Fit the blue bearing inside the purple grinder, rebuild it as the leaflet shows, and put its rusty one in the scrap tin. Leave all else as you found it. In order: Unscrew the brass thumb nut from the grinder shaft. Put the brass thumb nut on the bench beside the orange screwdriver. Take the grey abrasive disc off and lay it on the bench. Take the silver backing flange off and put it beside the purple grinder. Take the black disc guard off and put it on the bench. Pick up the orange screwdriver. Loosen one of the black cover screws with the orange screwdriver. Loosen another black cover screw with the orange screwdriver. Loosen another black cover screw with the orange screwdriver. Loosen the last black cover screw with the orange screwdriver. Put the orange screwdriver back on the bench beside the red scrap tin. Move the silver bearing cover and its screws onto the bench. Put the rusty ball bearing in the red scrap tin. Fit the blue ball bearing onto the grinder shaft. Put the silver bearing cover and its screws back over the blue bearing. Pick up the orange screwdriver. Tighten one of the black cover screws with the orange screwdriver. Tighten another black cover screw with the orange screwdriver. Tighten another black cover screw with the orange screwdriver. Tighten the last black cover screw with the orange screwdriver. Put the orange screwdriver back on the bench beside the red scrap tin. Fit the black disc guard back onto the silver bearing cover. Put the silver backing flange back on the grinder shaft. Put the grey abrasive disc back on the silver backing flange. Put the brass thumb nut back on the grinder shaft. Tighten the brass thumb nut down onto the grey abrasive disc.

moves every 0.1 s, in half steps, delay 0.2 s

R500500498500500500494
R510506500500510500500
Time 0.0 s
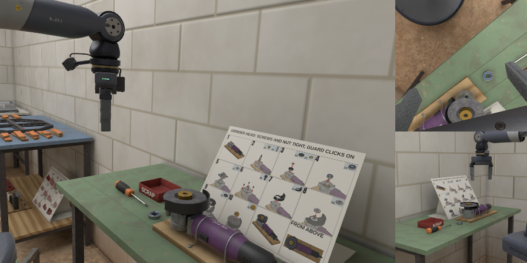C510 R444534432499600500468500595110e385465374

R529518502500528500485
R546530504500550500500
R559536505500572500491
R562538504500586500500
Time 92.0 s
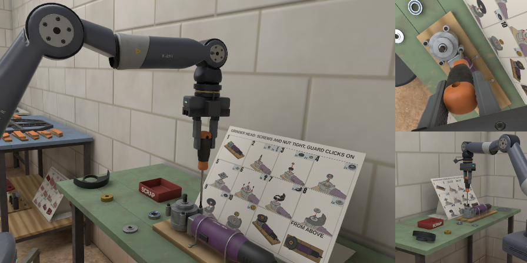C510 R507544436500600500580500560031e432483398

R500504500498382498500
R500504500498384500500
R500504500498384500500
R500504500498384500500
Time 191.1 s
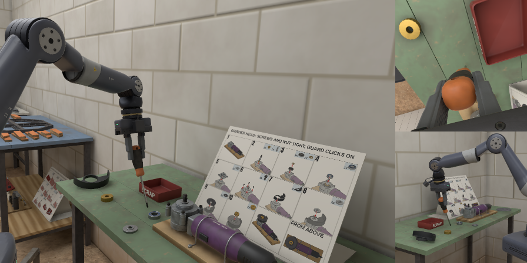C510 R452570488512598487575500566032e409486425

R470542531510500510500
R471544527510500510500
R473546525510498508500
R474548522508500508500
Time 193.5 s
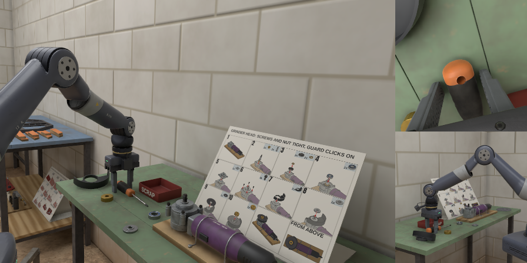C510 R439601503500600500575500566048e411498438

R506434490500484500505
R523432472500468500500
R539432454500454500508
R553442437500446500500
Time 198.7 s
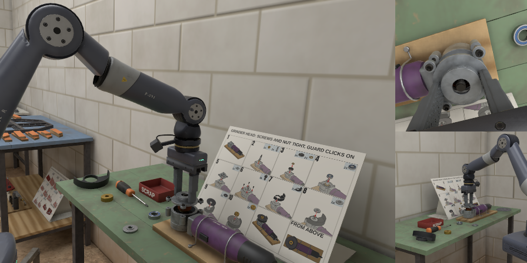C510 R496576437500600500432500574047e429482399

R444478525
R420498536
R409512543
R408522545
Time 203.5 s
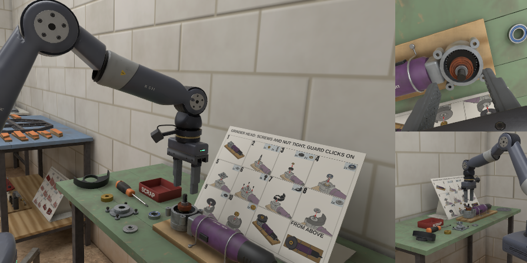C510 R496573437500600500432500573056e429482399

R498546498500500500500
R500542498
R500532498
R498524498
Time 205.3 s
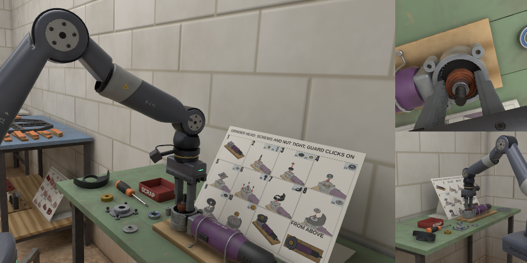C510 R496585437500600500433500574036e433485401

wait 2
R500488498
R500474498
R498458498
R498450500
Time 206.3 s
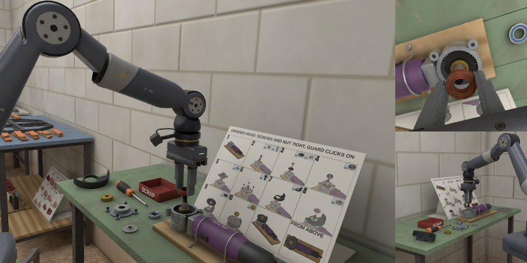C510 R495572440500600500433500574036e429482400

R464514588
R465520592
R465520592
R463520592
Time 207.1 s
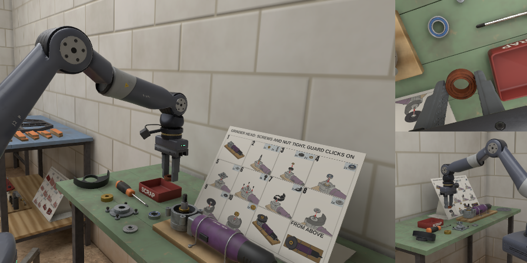C510 R480581480500600499433501574036e427492420

R467520583
R469516573
R477510554
R486506536
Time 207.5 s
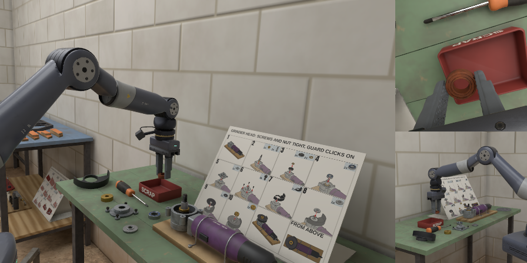C510 R474585496500600499433501574036e427501432

R491502516
R497500503
R500498498
hold
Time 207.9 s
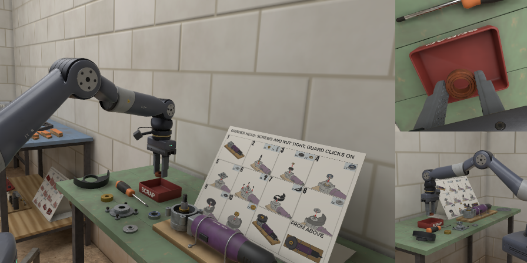C510 R472586501500600500433500574036e426505435

hold
hold
hold
R501498496
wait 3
R500518500
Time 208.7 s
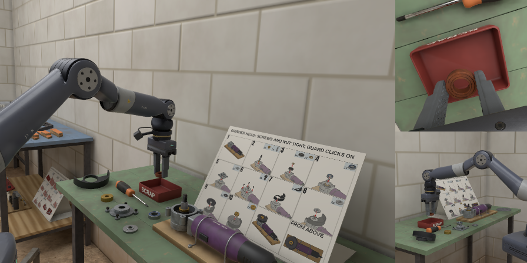C510 R473586501500600500433500574036e426505435

R502538500
R502550500
R502548500502500500500
R500544498
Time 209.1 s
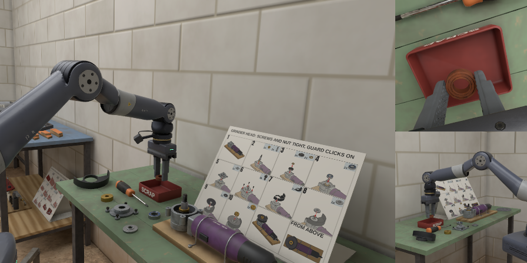C510 R473592501500600499433500574036e427508436

R497532497
R498520498
R500512498
R500506498
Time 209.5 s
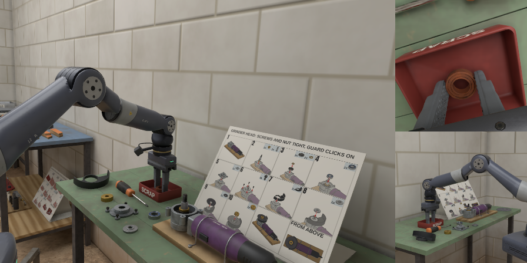C510 R473601501500600500433500574036e429510438

hold
hold
R500500498500500500510
hold
hold
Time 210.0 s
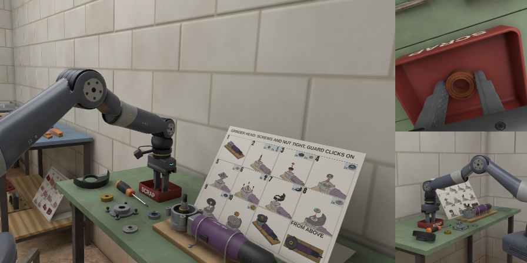C510 R473602501500600500433500574036e429511438

hold
R498486498
R498468498
R499452496
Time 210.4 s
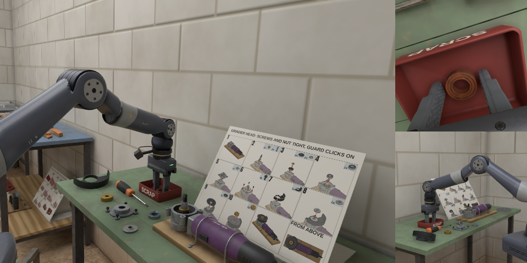C510 R473602501500600500433500574046e429511438

R500442490
R499450469500500500505
R500472436
R501492412500500500503
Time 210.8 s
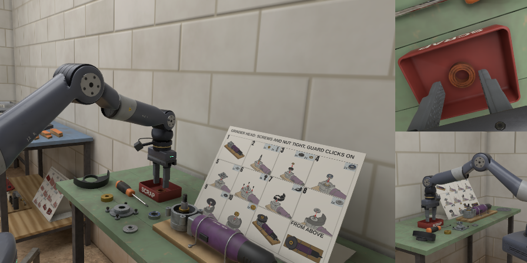C510 R473592500500600500433500574047e427504434

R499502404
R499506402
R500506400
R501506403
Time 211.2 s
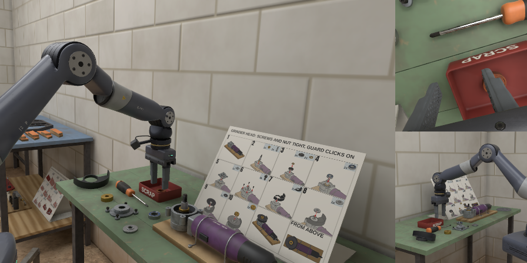C510 R473591482500600500433500574054e425492422

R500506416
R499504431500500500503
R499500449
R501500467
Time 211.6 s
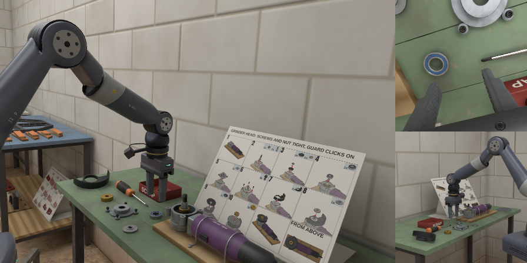C510 R473593462500600501433500574054e424485413

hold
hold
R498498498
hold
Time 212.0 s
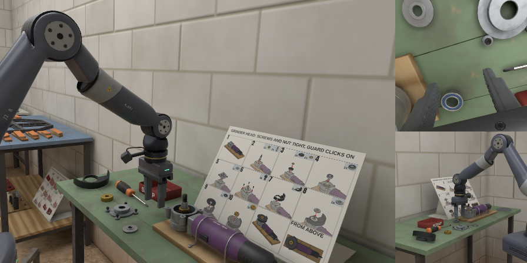C510 R473593457500600501433500574057e424484411

hold
hold
R508490500500520500500
R516484500500542500500
R523484501500564500500
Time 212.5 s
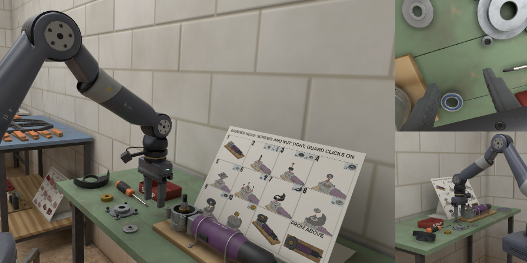C510 R474592457500600500437500578057e424484411

R528488504500580500500
R532492505500588500500
R534498505502594500500
R531506503502590500500
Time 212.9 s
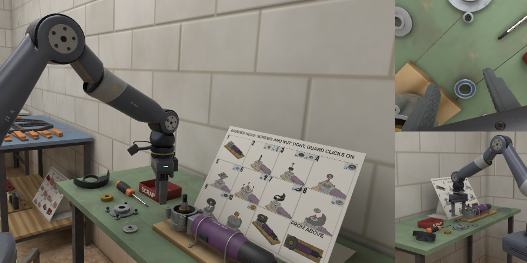C510 R480590458500600500488500599057e427486411

R527510502502580500500
R521512501500562500500
R515512501500542500500
R508508500502522500500
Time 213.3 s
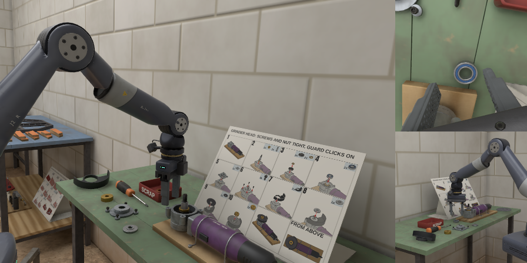C510 R486592459500600500546500589057e431490413

hold
hold
hold
hold
R498514498500500500496
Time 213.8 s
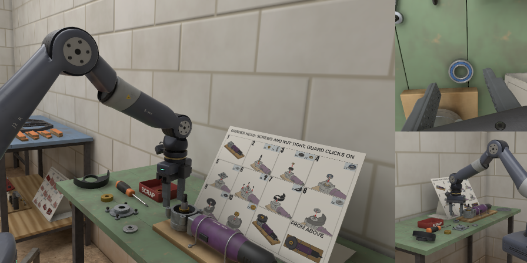C510 R487593459500600500554500584057e432491413

R498530498500500500495
R500536498
R500534498
R500526498
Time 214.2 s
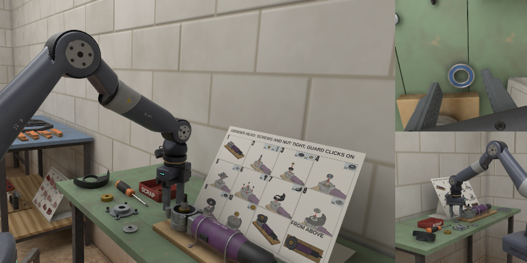C510 R487599460500600500554500584052e434493415

R498520498
R497512497
hold
hold
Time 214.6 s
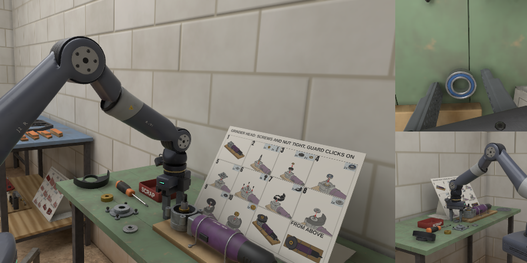C510 R487603460500600500554500584052e435495416

R500496498500500500460
R500496498500500500460
R500498498500500500460
hold
hold
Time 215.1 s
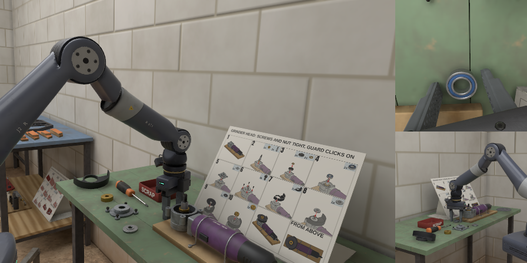C510 R487603459500600500554500584052e435495416

R500498498500500500460
R500498498500500500464
hold
hold
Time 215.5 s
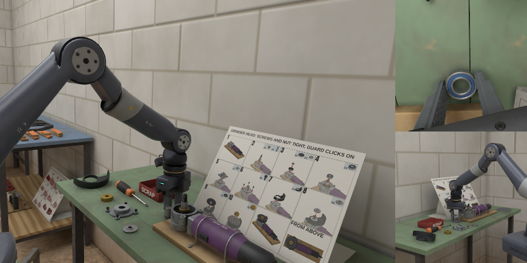C510 R487603459500600500554500584035e435495416

hold
R498478498500498500500
R499456496500494500500
R501430494500484500500
R504416489500476500500
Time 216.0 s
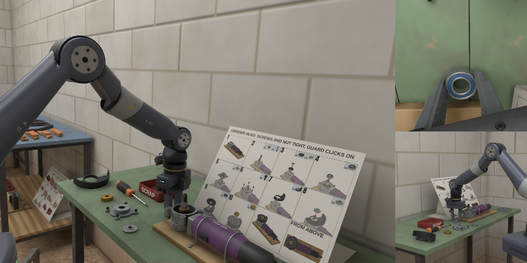C510 R487597459500600500551500586035e434493415

R505406478500464500500
R511404467500450500500
R516410453500434500500
R520418444498422500500
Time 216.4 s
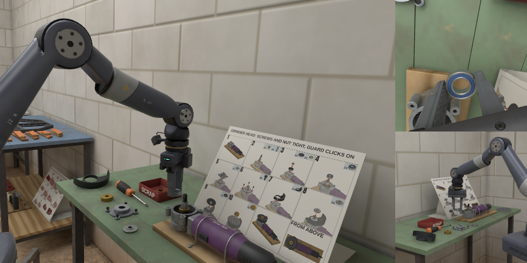C510 R489579455500600500527500596035e429485408

R523440437498414500500
R524466435498408500500
R520502442500414500500
R515532456500426498500
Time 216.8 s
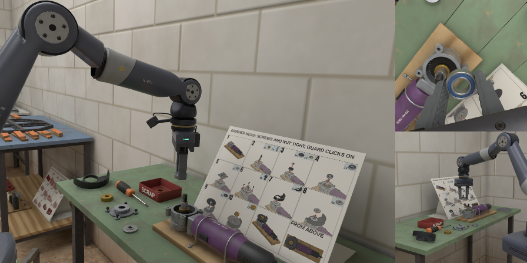C510 R494567443500600500465500594035e427481400

R507544476498454498500
R502544491498480500500
R500538498500492500500
R500530498
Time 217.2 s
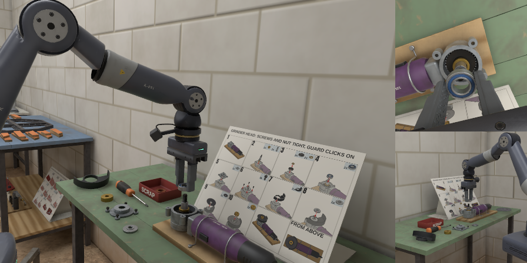C510 R496575437500600500433500574035e429482399

R500516498
R500506498
hold
hold
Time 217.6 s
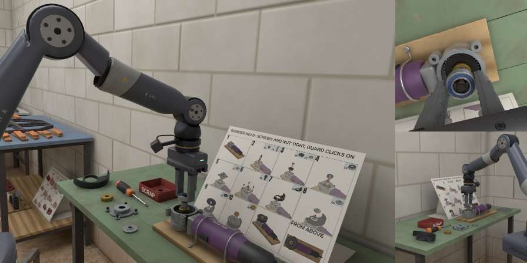C510 R496579437500600500432500574035e431483400

hold
R498500498
R498504498
R500508498
R500508498
R500508498
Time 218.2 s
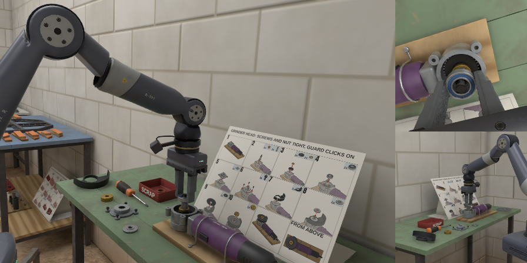C510 R496580437500600500432500574035e431483400

R498508498
R498508498
R498508498
R500508498
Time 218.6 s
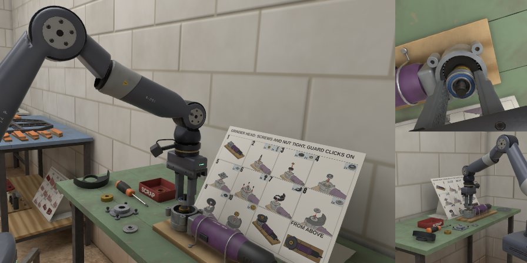C510 R496582437500600500432500574035e432484400

R500508498
R500508498
R498508498
R498506498
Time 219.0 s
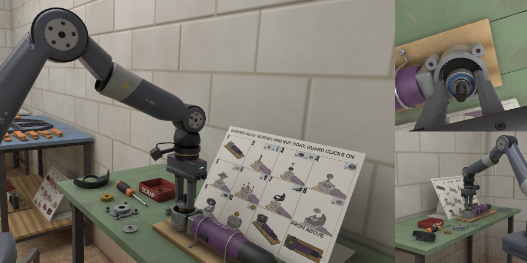C510 R496585437500600500432500574035e433485401

hold
hold
R500502498500500500515
hold
hold
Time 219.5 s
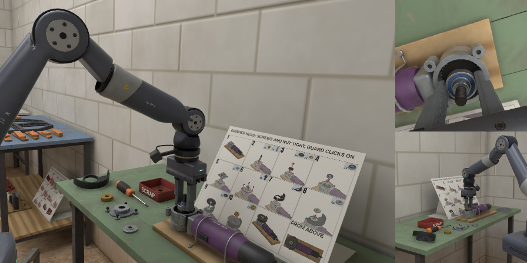C510 R496586437500600500432500574036e433485401

R498498498
hold
hold
R500486498
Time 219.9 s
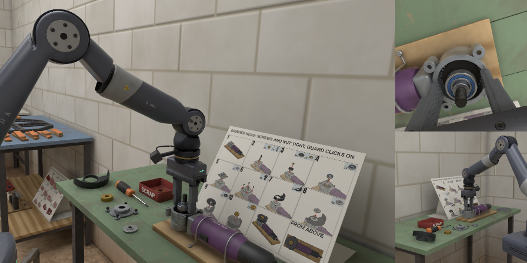C510 R496586437500600500432500574050e433485401

R500466498
R498448498
R498438498
R479444509500500500506
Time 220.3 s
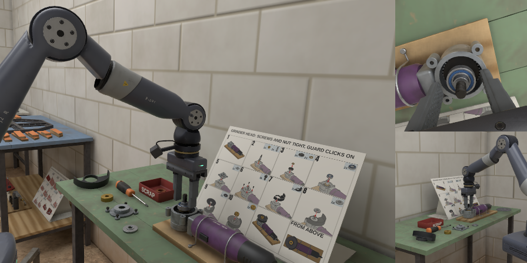C510 R496578437500600500432500574050e431483400

R448462524
R424486536500500500504
R411506542
R409520543500500500504
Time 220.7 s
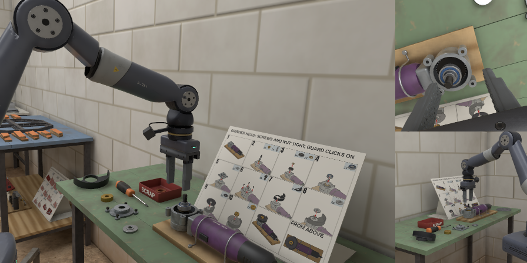C510 R486572442500600500432500574059e423478399

R409526543
R413532542
R415538540
R419542539
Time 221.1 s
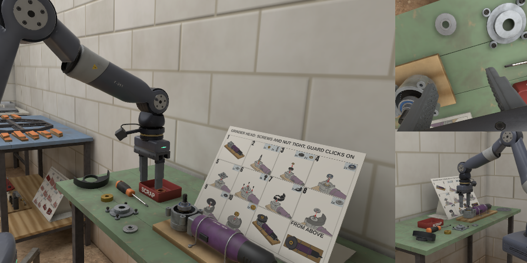C510 R467577451501600499433501574063e414476402

R428542535502500502500
R442540525502500502503
R461530517
R477518509
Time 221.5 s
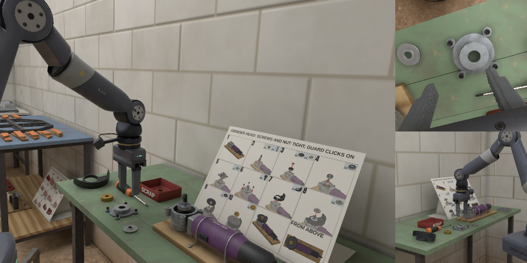C510 R451587459501600500433500574066e410476407

R490508502
hold
hold
hold
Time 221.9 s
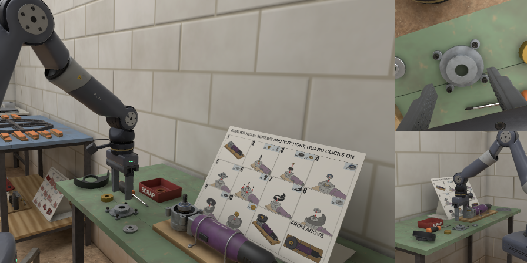C510 R449589460500600500433500574066e410477409

hold
R500518498500500500496
R500538500
R498542500
R498538498
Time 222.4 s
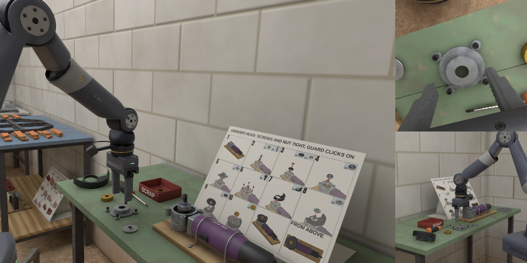C510 R449593460500600500433500574062e412478411

R500530498
R500524498
R500514498
hold
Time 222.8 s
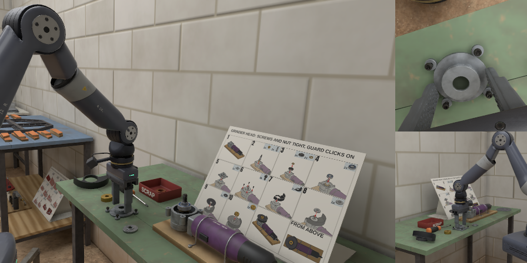C510 R448601461500600500433500574062e414481414

hold
R500498498500500500460
R500498498500500500460
R500498498500500500460
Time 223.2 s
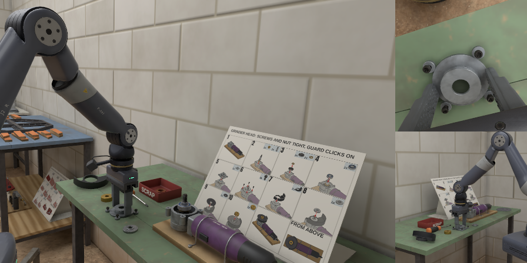C510 R448601461500600500433500574057e414481415

R500498498500500500460
R500498498500500500490
R500498498500500500490
R500498498500500500490
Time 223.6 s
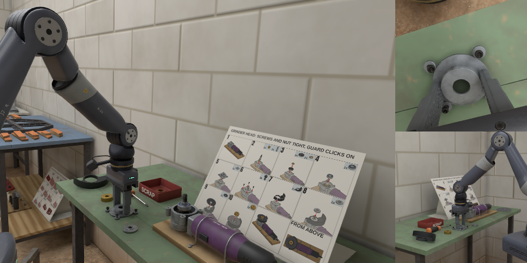C510 R448601461500600500433500574047e414481415

hold
hold
hold
hold
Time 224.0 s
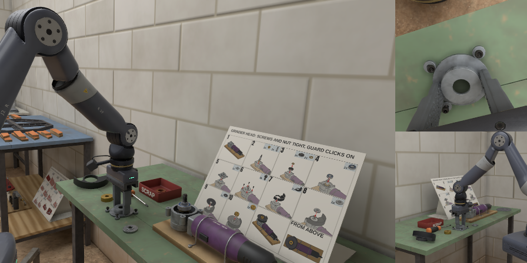C510 R448601461500600500433500574047e414481415

hold
hold
R501476496
R505452495
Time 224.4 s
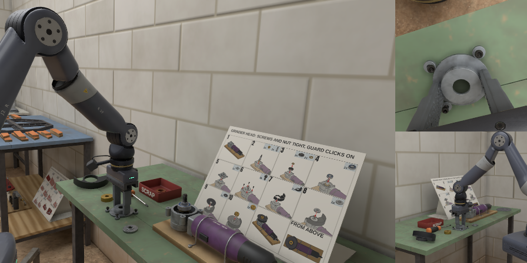C510 R448601461500600500433500574047e414481415

R518432490
R533420482
R553420472
R569428462
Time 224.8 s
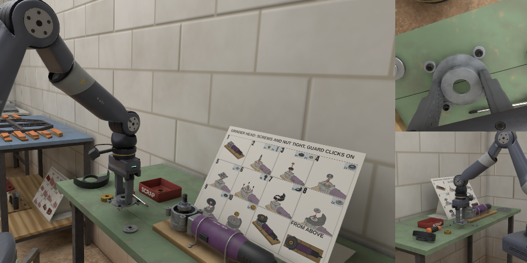C510 R454586458500600500433500574047e411477408

R581438457
R586446454
R588456452
R591464451
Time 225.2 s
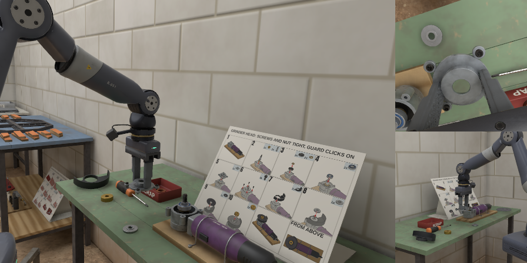C510 R469574450500600500433500574047e415475401

R593474450
R588484454
R571500461
R551516472
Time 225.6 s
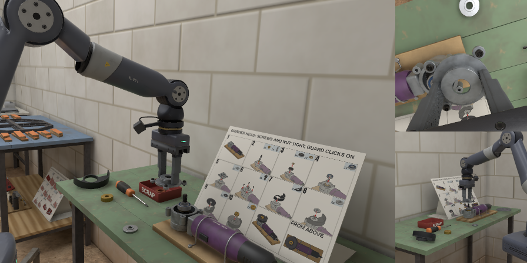C510 R489569440499600500432500574047e423478398

R526532486
R507538494
R498538498
R498532498
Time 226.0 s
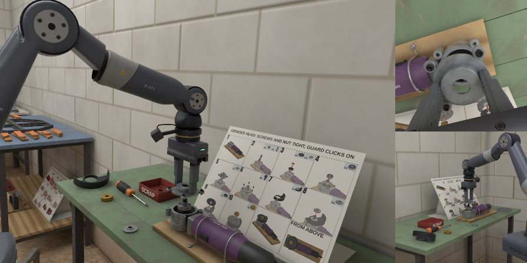C510 R496575437500600500432500574047e429482399

R498518498
R500506498
hold
R498498498
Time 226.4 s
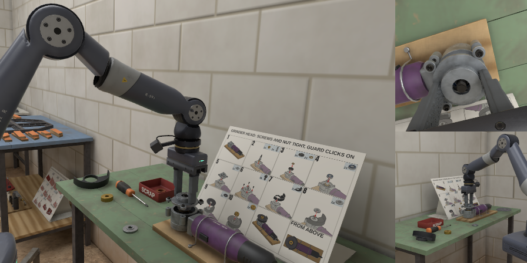C510 R496580437500600500432500574047e431483400

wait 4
R500500498
R500504498
R500506498
R498508498
